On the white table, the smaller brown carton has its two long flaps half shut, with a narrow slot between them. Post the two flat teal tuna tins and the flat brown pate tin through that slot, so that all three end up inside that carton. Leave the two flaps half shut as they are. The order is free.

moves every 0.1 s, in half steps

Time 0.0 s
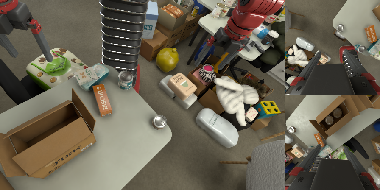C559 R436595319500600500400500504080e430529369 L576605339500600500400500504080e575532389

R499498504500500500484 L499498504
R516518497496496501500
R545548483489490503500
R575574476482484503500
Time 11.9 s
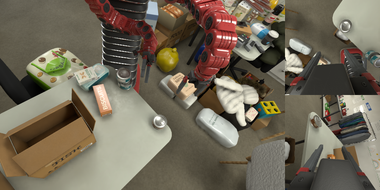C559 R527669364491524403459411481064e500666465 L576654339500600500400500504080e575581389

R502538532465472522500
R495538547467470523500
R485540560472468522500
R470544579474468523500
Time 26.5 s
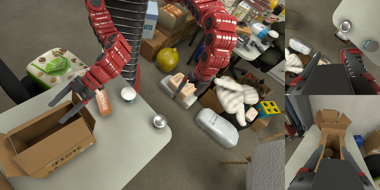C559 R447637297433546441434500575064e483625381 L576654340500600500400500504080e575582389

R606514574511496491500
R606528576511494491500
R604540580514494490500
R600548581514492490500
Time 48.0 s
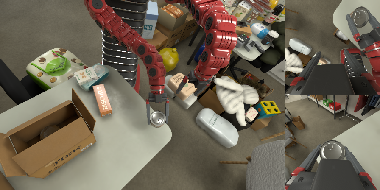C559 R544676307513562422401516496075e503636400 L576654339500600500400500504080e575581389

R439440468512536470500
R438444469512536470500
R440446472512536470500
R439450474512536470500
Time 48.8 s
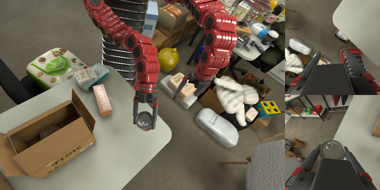C559 R524658297504569427421546539075e496624389 L576654339500600500400500504080e575581389

R439454482511536472500
R439452482512536470500
R438452484510536470500
R435450485512536470500
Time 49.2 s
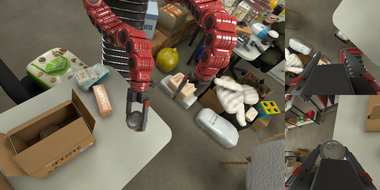C559 R513651294502573432441556558075e491617384 L576654339500600500400500504080e575581389

R437452486509534471500
R439452488511534472500
R438454490509536471500
R435452492510536470500
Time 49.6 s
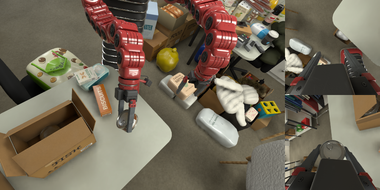C559 R503643291501577436465560572075e485609378 L576654339500600500400500504080e575581389

R435454494510536470500
R432456495512536470500
R432458497511536472500
R433460499511534472500
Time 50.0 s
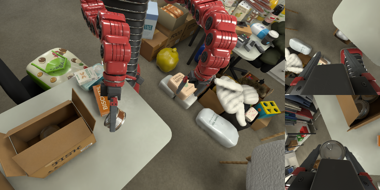C559 R491636290501581441492559581075e477602374 L576654339500600500400500504080e575581389

R430464501511534472500
R430470501512534470500
R427480504512536470500
R425488505514536471500
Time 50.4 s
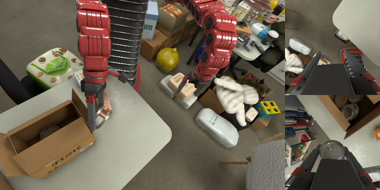C559 R479632290504585447519552583075e467596370 L576654339500600500400500504080e575581389

R424496507514536471500
R422500506513536473500
R421506510513534473500
R418510511513534473500
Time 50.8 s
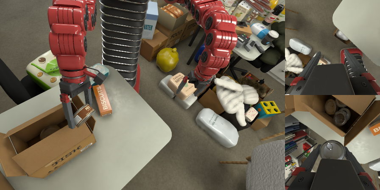C559 R466633291508588453544540580075e457594368 L576654339500600500400500504080e575582389

R420516514514534471500
R418518513514536471500
R419520516516536471500
R423518517513534473500
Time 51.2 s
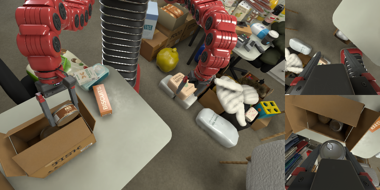C559 R452637293514590458566523571075e444595367 L576654339500600500400500504080e575582389

R445512514510524482500
hold
hold
hold
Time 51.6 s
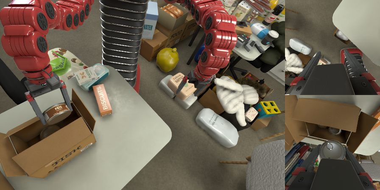C559 R447638294515590460573517566075e438595367 L576654339500600500400500504080e575581389

hold
hold
R494524506
R492550512
R489570515
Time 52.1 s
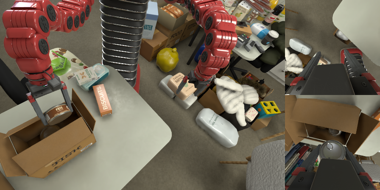C559 R447642294515590460573517566075e438599368 L576654340500600500400500504080e575581389

R489568513
R490560511
R491548510
R493532508
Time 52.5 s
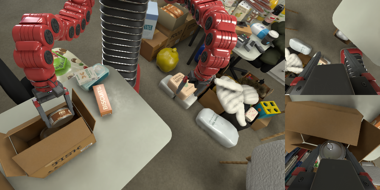C559 R445653296515590460573517566075e436609370 L576654339500600500400500504080e575581389

R496514507
hold
hold
hold
R497496501498500499510
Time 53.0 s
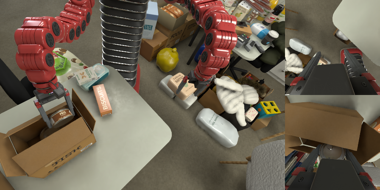C559 R445655297515590460573517566075e436611370 L576654339500600500400500504080e575581389

hold
hold
hold
R499498502
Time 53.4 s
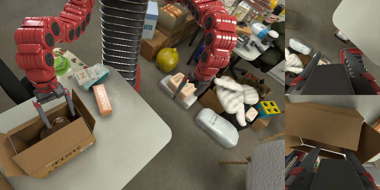C559 R445655297516590459573517566080e436612370 L576654340500600500400500504080e575581389

hold
hold
hold
hold
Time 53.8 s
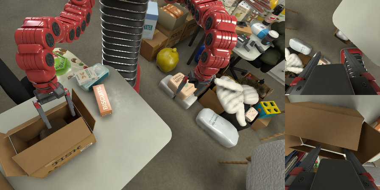C559 R445655296516590459573517566080e436612370 L576654339500600500400500504080e575581389

hold
R498466506
R494434513
R489412526
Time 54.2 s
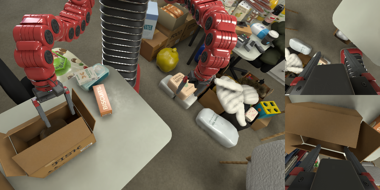C559 R445651297516590459573517566080e435609370 L576654339500600500400500504080e575582389

R484416537
R486444537504498499500e493460508
R488462530e503460516
R494474525503500499500e512466514
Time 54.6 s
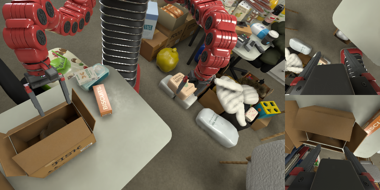C559 R443640302516590460572517567080e434603372 L576654340500600500400500504080e575582389

R493474523e511474518
R491478522e510480516 L499496504
R491482520e511480510
R491480522e514476515 L499498502
